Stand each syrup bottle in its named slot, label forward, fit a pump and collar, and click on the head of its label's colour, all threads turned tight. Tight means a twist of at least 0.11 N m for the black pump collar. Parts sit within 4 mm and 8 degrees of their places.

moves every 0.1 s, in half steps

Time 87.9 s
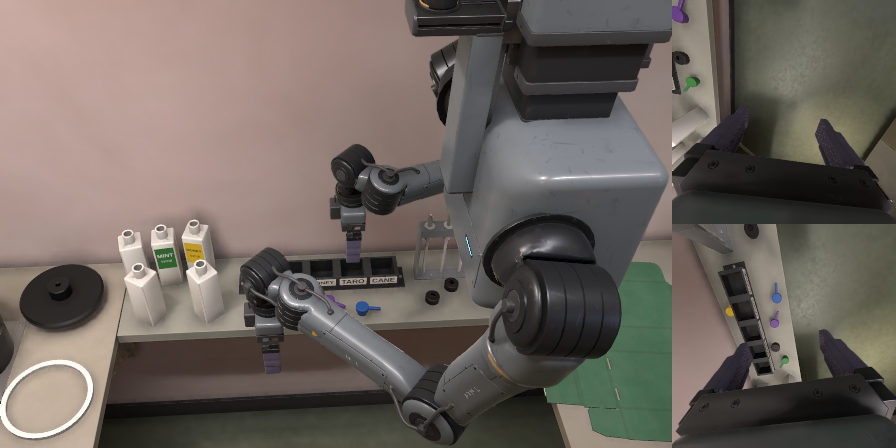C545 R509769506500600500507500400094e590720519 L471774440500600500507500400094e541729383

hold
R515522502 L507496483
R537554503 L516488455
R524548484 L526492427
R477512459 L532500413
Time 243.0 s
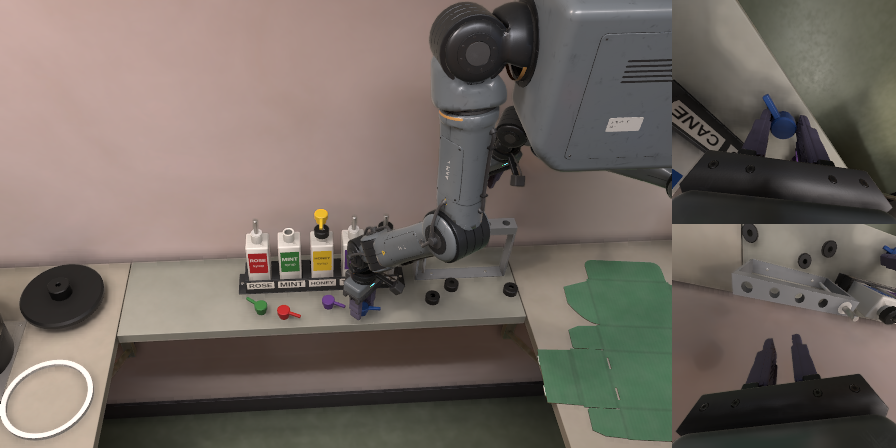C545 R588767553488596523411500454024e675713498 L517834510499600500434499425032e554713461

L502500499500500500463
hold
L500496500
L500480500
L500462500500502500500
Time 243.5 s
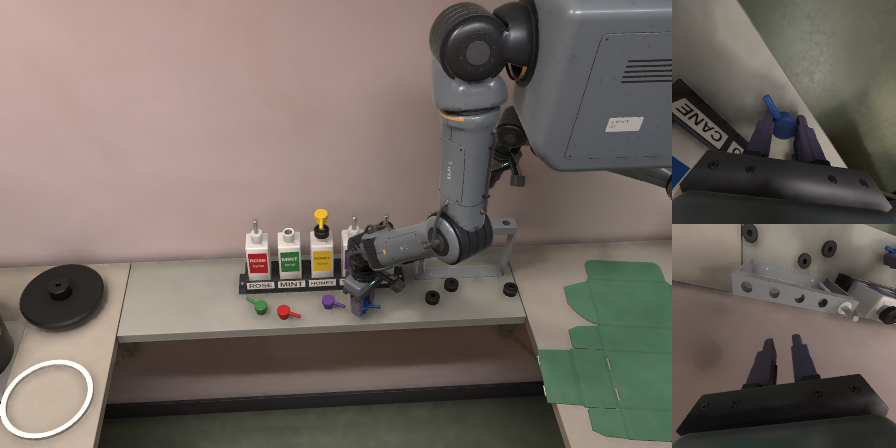C545 R588767553488596523411500454024e675713498 L517831511499600500434499425030e555713459

L505442496500514500500
L507426496500526500500
L511422503500532500500
L514422512499534498500
L517424522499536498500
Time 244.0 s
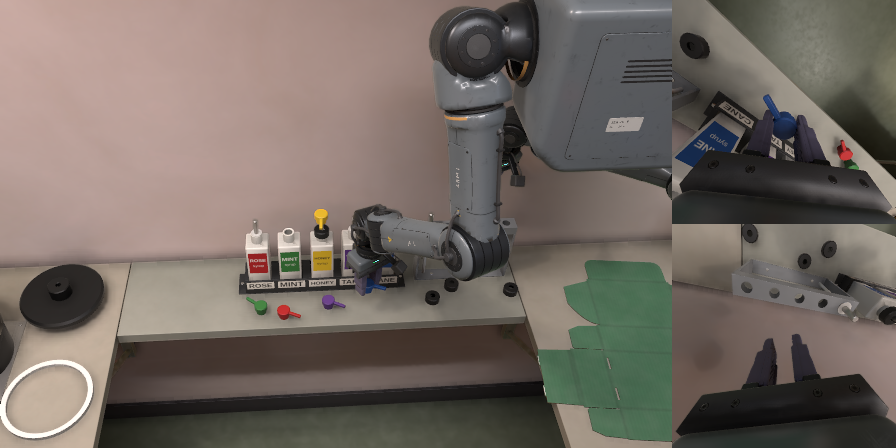C545 R588767552488596523411500454024e675713498 L520811512500600500417500445030e559709446

L516426526500536500500
L518426530500534500500
L516428533500534500500
L517430535500534500500
L518430536499534498500
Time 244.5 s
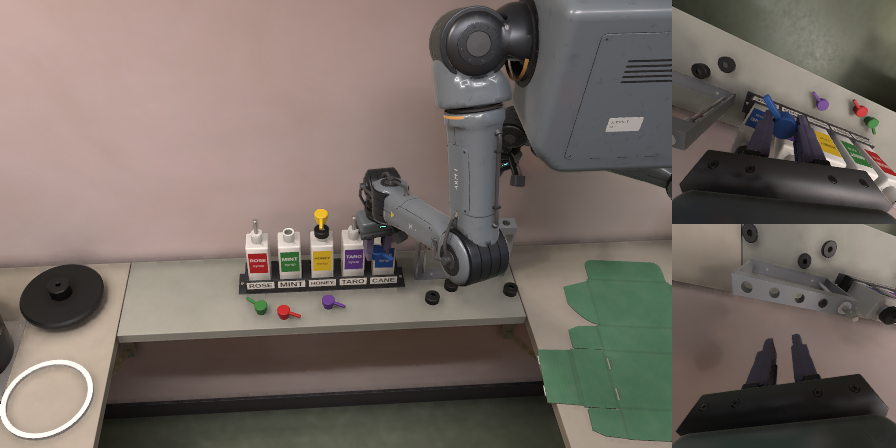C545 R588767552488596523411500454024e675713498 L525791520499600500403499475030e558707441

L517432541499534498500
L518434545500534500500
L520440550500534500500
L519450555500532500500
L515474556500530500500
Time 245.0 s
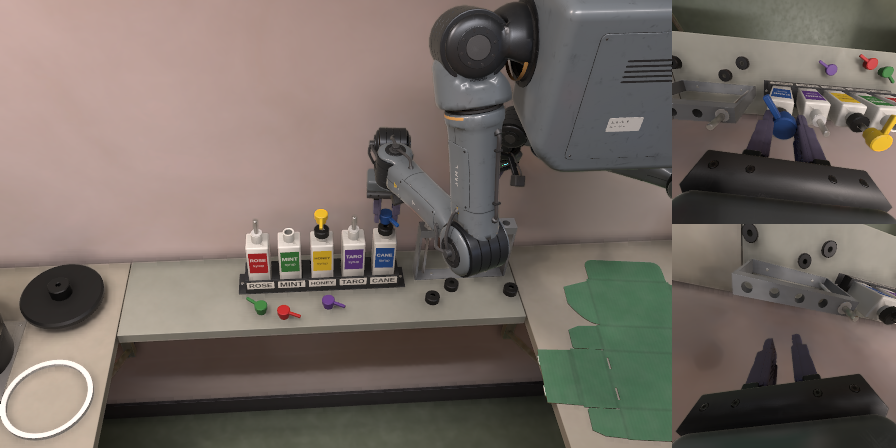C545 R588767553488596523411500454024e675713498 L530775534499600501400499506030e560710449

L510498547498532501500
L504506528500560500500
L500502508500584500500
L502502499499560498500
hold
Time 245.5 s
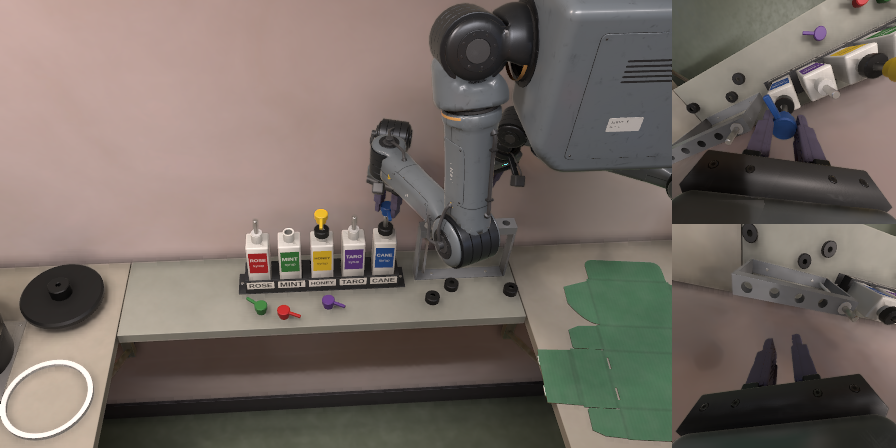C545 R588767552488596523411500454024e675713498 L531776539500600500416500554030e557712456

L500500500500502500500
hold
hold
L498502501500500500500
L496506501502502499500
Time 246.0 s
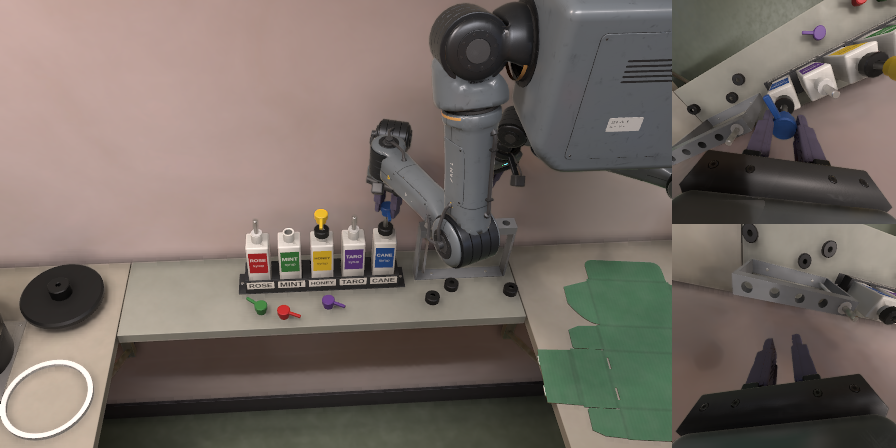C545 R588767553488596523411500454024e675713498 L531776539500600500416500554030e557712456

L496510501
L499514498500502500500
L500516500
L500518500
L501520497
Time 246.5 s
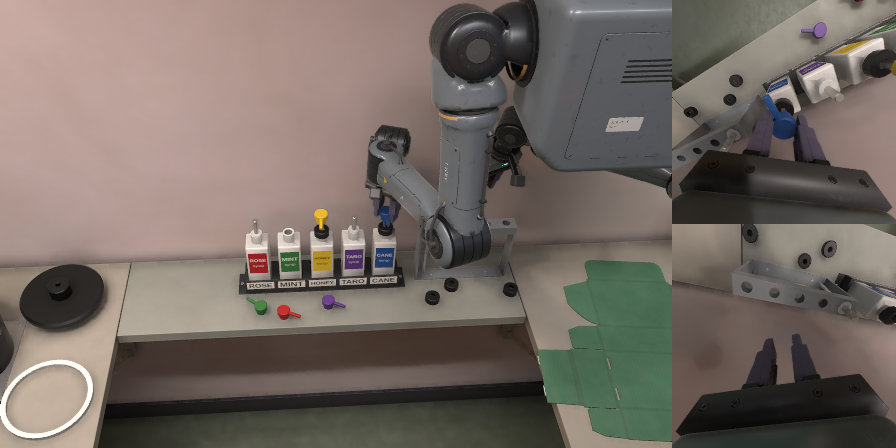C545 R588767553488596523411500454024e675713498 L530780539500600501417499555030e554712455

L503520491
L505526488
L504532486
hold
hold
hold
